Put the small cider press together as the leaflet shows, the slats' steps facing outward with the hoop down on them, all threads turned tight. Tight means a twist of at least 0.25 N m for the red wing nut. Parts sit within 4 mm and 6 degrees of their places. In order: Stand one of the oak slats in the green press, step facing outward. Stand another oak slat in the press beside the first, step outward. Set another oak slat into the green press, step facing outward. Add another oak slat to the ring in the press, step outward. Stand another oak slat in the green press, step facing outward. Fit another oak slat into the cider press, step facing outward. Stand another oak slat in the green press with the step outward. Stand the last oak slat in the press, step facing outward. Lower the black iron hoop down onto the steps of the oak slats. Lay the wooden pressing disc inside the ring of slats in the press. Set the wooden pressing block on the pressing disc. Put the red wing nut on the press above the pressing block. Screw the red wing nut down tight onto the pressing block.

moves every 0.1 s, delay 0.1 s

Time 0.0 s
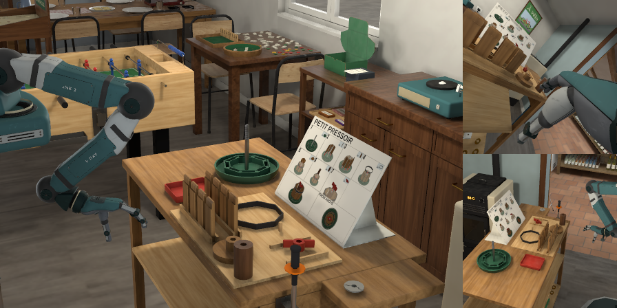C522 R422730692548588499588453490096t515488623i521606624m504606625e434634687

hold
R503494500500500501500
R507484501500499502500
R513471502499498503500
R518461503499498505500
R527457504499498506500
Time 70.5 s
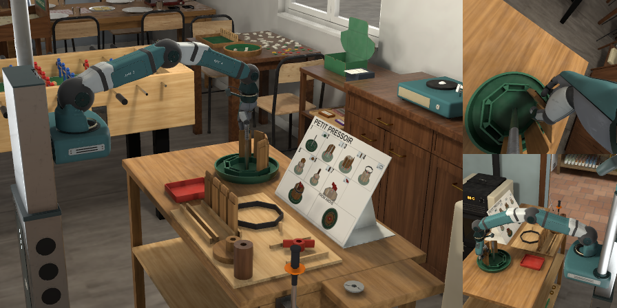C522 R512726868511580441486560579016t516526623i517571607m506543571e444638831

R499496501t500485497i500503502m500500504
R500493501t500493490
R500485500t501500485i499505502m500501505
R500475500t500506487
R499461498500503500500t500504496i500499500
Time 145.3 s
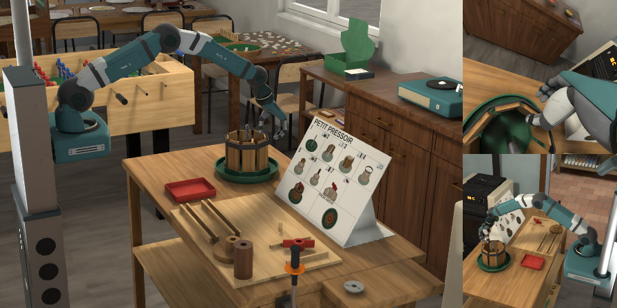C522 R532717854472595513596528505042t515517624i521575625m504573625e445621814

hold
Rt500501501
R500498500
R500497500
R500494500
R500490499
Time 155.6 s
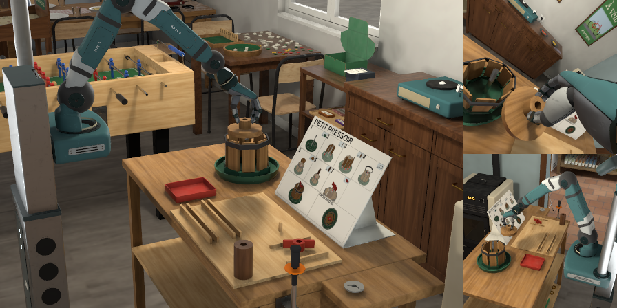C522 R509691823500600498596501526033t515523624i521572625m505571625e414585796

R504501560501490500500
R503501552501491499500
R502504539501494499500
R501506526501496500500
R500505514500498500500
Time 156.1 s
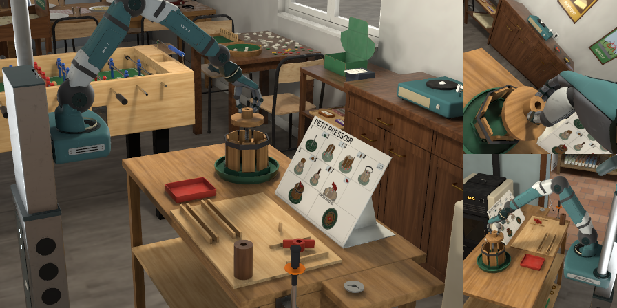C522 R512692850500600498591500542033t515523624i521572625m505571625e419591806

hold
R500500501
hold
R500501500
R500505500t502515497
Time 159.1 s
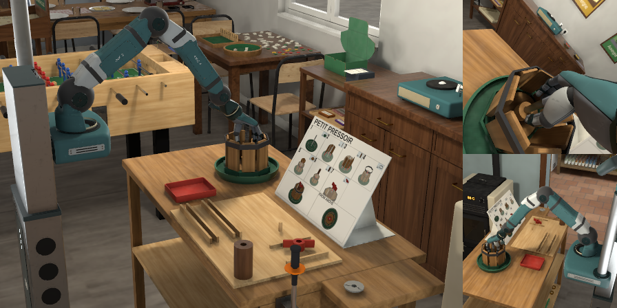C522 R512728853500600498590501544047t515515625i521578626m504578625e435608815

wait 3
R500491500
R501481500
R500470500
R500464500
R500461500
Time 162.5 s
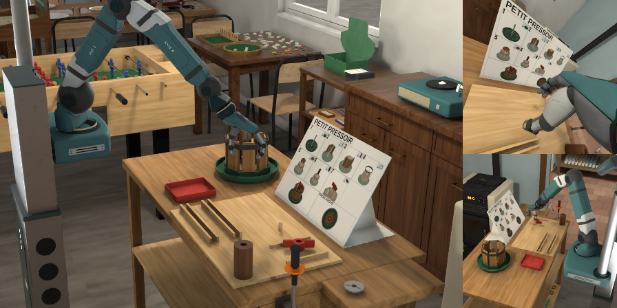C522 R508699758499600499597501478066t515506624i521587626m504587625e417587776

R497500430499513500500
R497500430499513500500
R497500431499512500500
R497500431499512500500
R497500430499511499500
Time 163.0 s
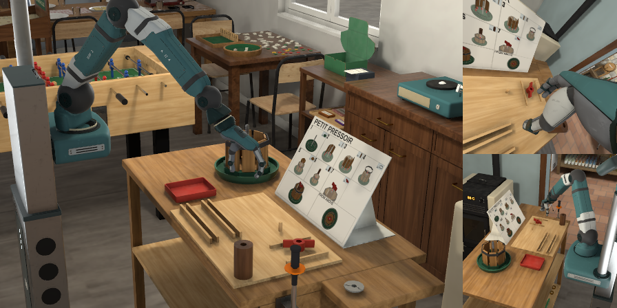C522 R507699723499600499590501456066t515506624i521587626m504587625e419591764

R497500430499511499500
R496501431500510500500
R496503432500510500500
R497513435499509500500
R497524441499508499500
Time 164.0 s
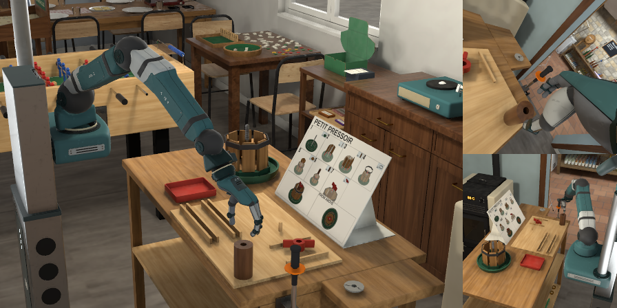C522 R505716669499600499574501433066t515506624i521587626m504587625e427616737

R499505499500500500500
hold
R500500500
R500501500
R501507500
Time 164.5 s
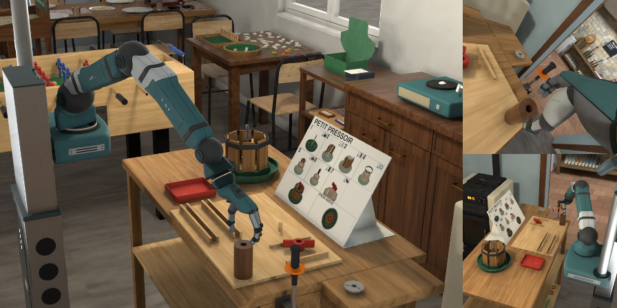C522 R504720668499600499574500432066t515506624i521587626m504587625e428618736

R501514501
R501520501
R500522500
R500518500
R500514500
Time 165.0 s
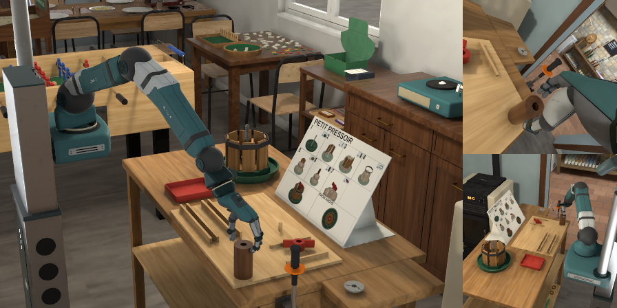C522 R505728668499600499574500433066t515506624i521587626m504587625e430623734

hold
R500503500
R500500500
hold
Rt500506500i500496500m500495500
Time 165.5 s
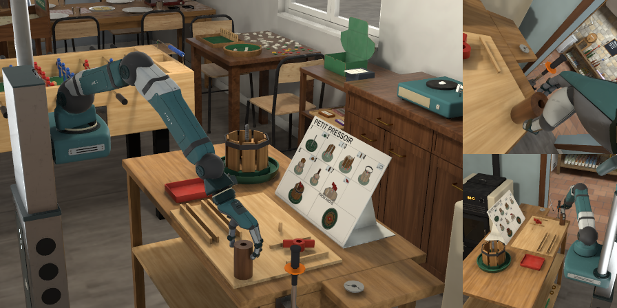C522 R505731668499600499574500433066t515506624i521587626m504587625e431625733

hold
Rt500506500i500496500m500495500
Rt500505500i500496500m500495500
Rt500505500i500495500m500495500
Rm500495500
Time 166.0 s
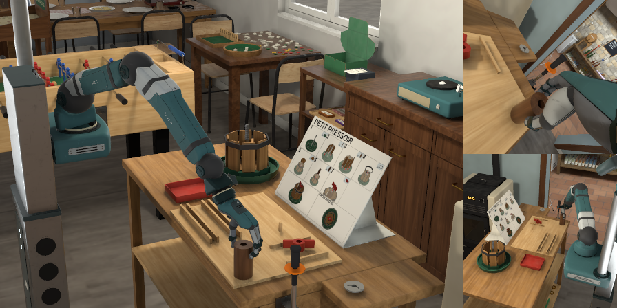C522 R505731668499600499574500433053t515513624i521582626m504581625e431625733

Rt500504500i500495500m500495500
Rt500499500i500495500m500495500
Ri500494500m500499500
Ri500494500
Ri500497500
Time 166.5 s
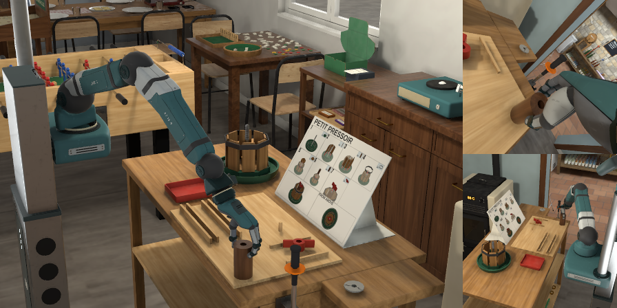C522 R505731668499600499574500433047t515514624i521575626m504576626e431625733

Rt500508499i500496499m500497499
Rt501516498i500493498m500494498
Rt501521497i500489497m500493498
hold
Ri499488498m500493499
Ri499487498
Rt502518497
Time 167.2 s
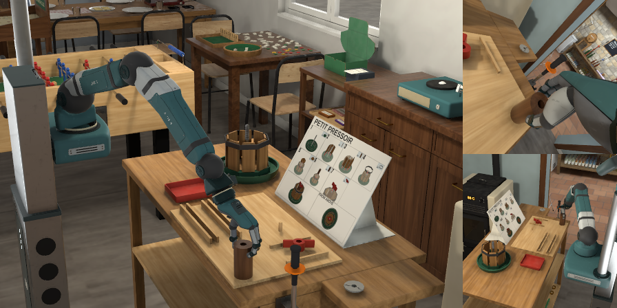C522 R505731668499600499574500433043t515516624i521574626m504575625e431625733

hold
R500498500
R500491500
R500480500
R500468501
R500458501
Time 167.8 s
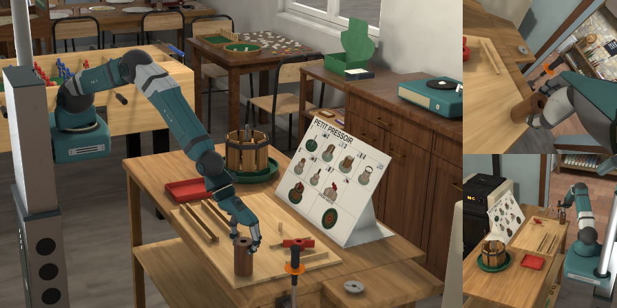C522 R505728668499600499574500433043t515516624i521573626m504575625e430623734

R500449500
R500444501
R500441504
R500443511500499500500
R501450524500497500500
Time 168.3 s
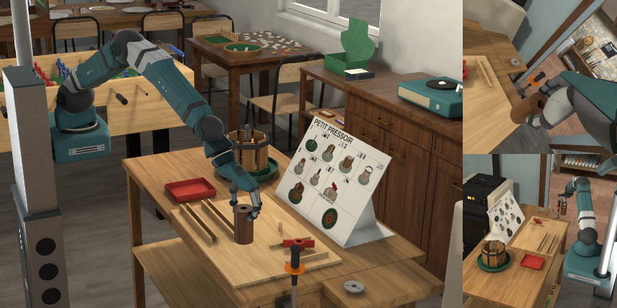C522 R505702669499600499574500433043t515516624i521573626m504575625e424609740

R502459538500495500500
R502473549500493501500
R502485556500492501500
R502494559501492501500
R503498560501491500500
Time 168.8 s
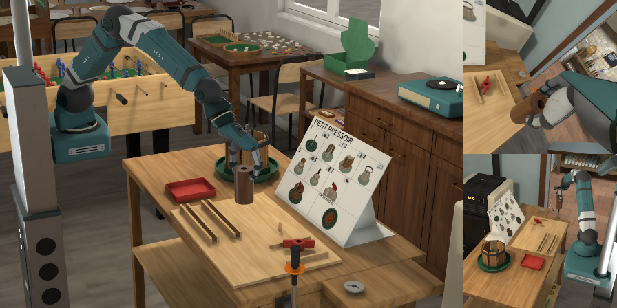C522 R505683689499600498580500440043t515516624i521573626m504575625e417595753

R503500561500491500500
R503500561500490500500
R503500561501490501500
R503501561501490501500
R504501561501489500500
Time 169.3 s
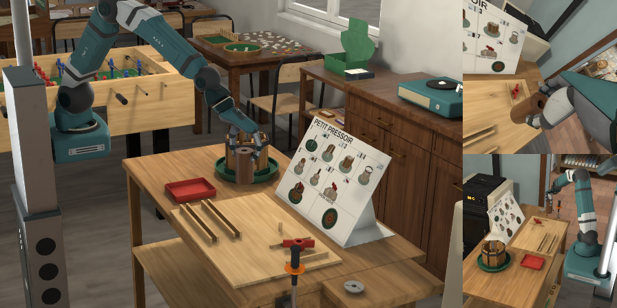C522 R506683719499600498589500455043t515516624i521573626m504575625e412587766

R504500562500489500500
R503499562501489500500
R503499562501488500500
R503500562501488501500
R503500562501488500500
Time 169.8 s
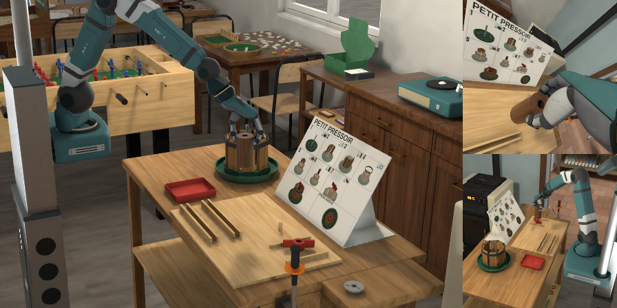C522 R508683750500600498596500473043t515516624i521573626m504575625e408583777

R503500563501488500500
R503500563500487500500
R503500563500487500500
R503500563501487500500
R503500563501488500500
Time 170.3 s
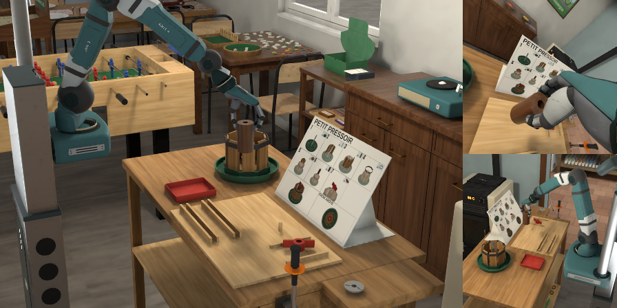C522 R509683781500600498600500496043t515516624i521573626m504575625e407581784

R503500563501487500500t500519497
R502500563500487500500
R502500563500488500500
R502500563501488500500
R502500563501488500500
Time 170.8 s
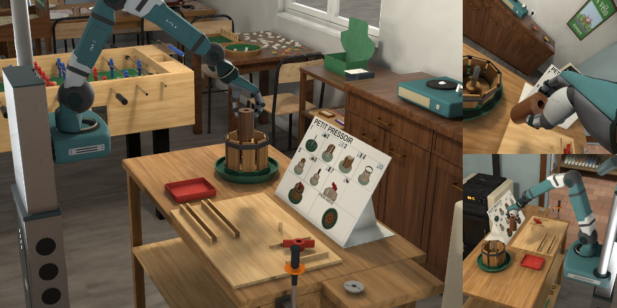C522 R510683812500600498598500518043t514516624i521573626m504575625e409583792

R502500563501489500500
R502500562501489500500
R501502556500490500500
R501503548500492500500
R501504536501494500500
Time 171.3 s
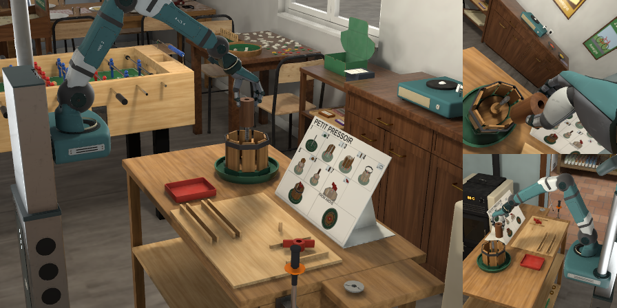C522 R511683844500600498592501539043t514516624i521573626m504575625e415588803

R500505526501496500500
R500503514t502519497
hold
hold
hold
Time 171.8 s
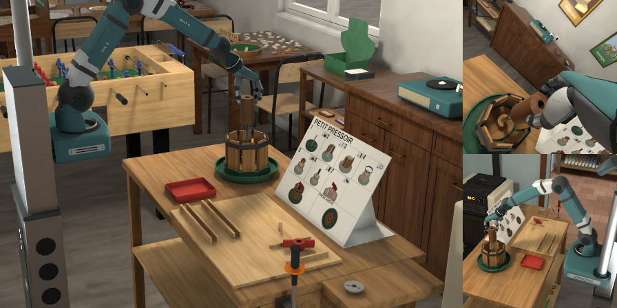C522 R512685853500600498590501543043t514516624i521573626m504575625e417589806

R500505501
R500511501500499500500
R500514500
R501515499
R500519499500500500500
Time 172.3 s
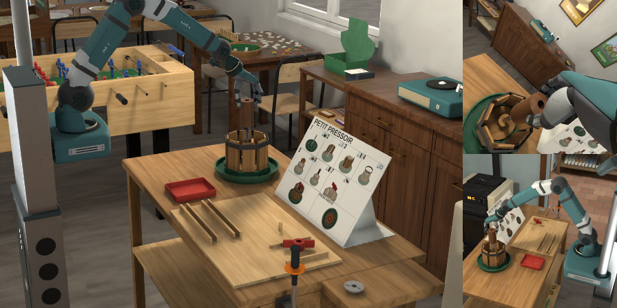C522 R512689854500600498590501544043t514516624i521573626m504575625e419590807

R500524500
R500529500
R500531500
R500533499t503519497
R500533500
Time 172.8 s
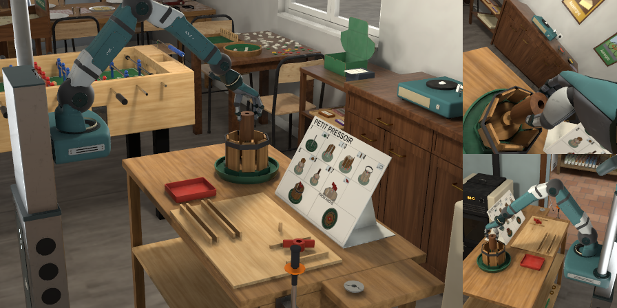C522 R512702854500600498590501544043t514516624i521573626m504575625e424595809

R500530500
R499527500
R499520499
R499514499
R500506500
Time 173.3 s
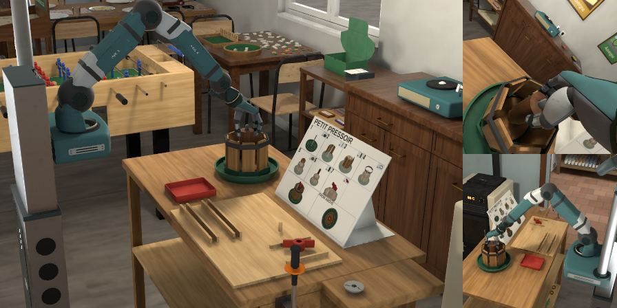C522 R512717853500600498590501544043t516516624i521573626m504575625e431602812

R500502500
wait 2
Rt501509499i499493499m501497499
Rt500499500i500499500m500499500
Rt500498500i500502500m500502500
Rt500496500i500504500m500504500
Rt500492500i500512500m500510500
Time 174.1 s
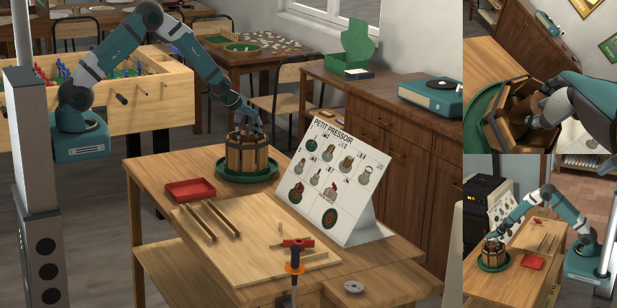C522 R512719853500600498590501544047t515514624i521575626m504576626e432603813

hold
Rt500497500i500507500m500506500
Ri500501500m500501500
hold
Rt500501500
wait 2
R500488500t500505500i500498500m500495500
R500475498
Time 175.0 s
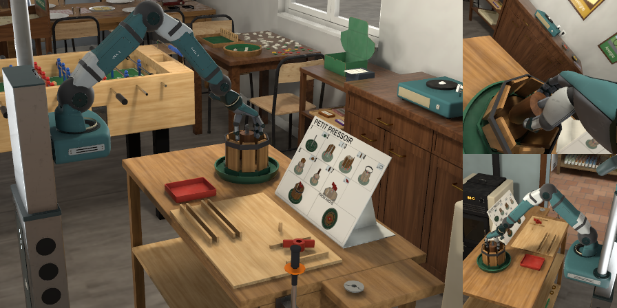C522 R512719853500600498590501544061t515509624i521585626m504584626e432603813

R502464490501503500500m500495500
R505462478501506501500t500504500i500497500m500497500
R510474460503511501500
R513490444504516501500i500497500
R515499436504518501500t499500500i500500499
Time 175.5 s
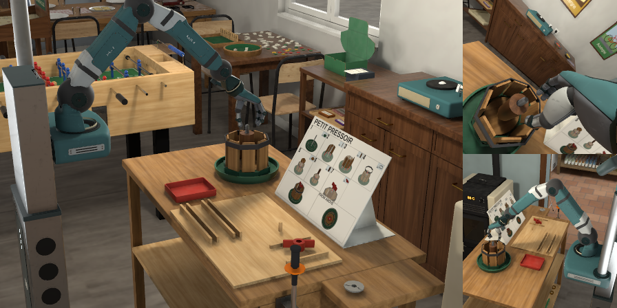C522 R515703842500600501595500532050t516515625i521581626m504578626e425594804

R515500435504519500500t500504499i500498499m500498499
R515500435504519499500t500499500m500499500
R515500434504519499500t500504500i500496500m500498500
R515500433504518500500t500498500i500498500m500501500
R515500433504518499500t500499500
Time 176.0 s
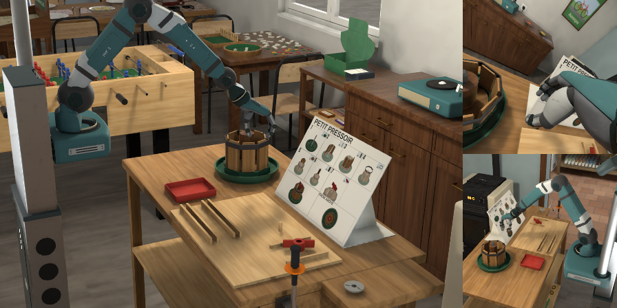C522 R521703812501600509600499502046t515516624i521579625m504577625e427593794

R514500434504518499500
R514500434504518499500
R514501433504518498500
R514501433504517498500
R513500433504517498500
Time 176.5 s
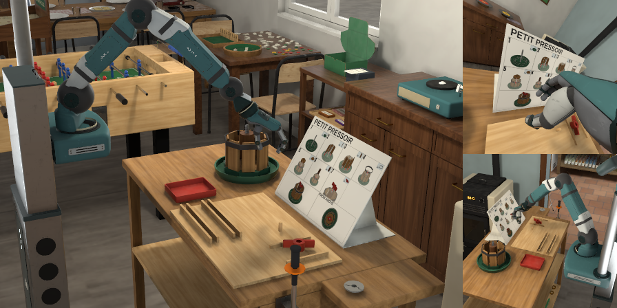C522 R530703776508598517594498467047t515516624i521578625m504578625e430597779

R513500434504517498500
R513500434504516498500
R513501434503516497500
R513500434503515497500
R513500435503515497500
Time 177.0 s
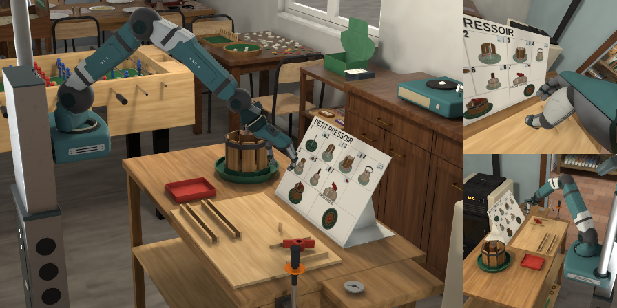C522 R536703746515597520582499443047t515516624i521578625m504578625e434602769

R513500435504515497500
R513502435504514497500
R512507437503513496500
R511516443502512496500
R507535463502508497500
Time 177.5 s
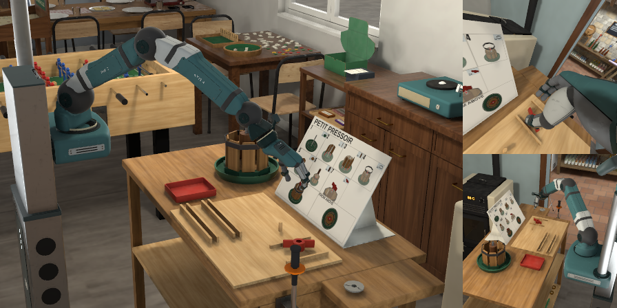C522 R544704713526594522564500423047t515516624i521578625m504578625e439614756

R503552484
R500556495
R499550499
R499538499
R500528500
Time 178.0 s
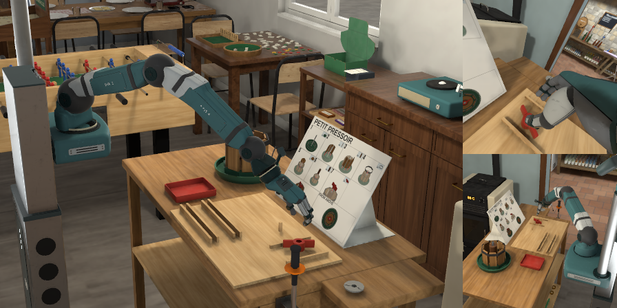C522 R546727703529593522559500419047t515516624i521578625m504578625e445632749

R500515500
hold
R499500500500500500500
hold
R500501500
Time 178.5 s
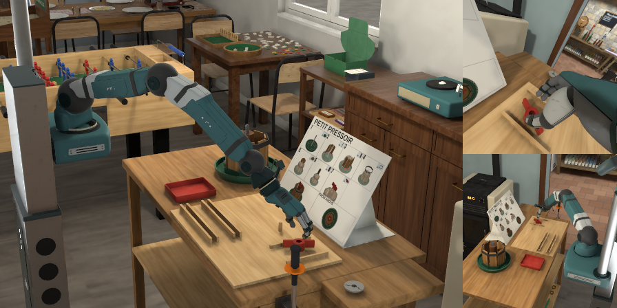C522 R546735703529593521559500419047t515516624i521578625m504578625e447637748

R500507501
R500513501
R501519501
R501521500
R500519500
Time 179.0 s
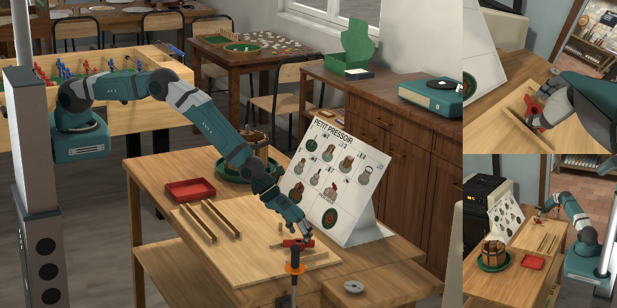C522 R546742703529593522559500419047t515516624i521578625m504578625e448642747

R499513500
R500506500
hold
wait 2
Rt500505500i500496500m500495500
hold
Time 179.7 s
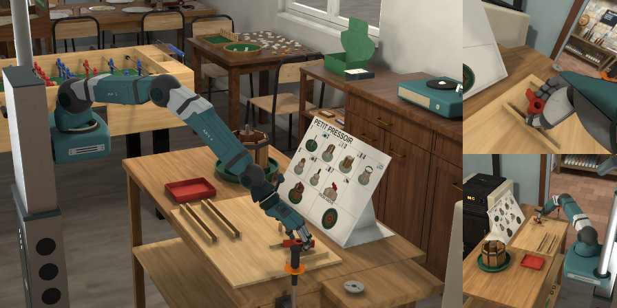C522 R546746703529593521559500419047t515516624i521578625m504578625e448645747

Ri500496500m500495500
Rt500504500i500496500m500495500
Rt500504500i500496500m500495500
Ri500496500m500495500
Rt500504500i500496500m500495500
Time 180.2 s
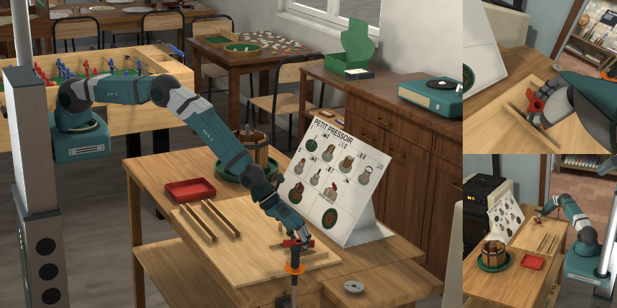C522 R546746703529593521559500419034t515522624i521572625m504570625e448645747

Rt500504500i500496500m500498500
Rt500499500i500496500m500501500
Rt500501500i500501500m500499500
Rt500506499i500498499m500497499
Rt500511498i500495499m500495499
hold
Ri500494499
Rt500510498m500495499
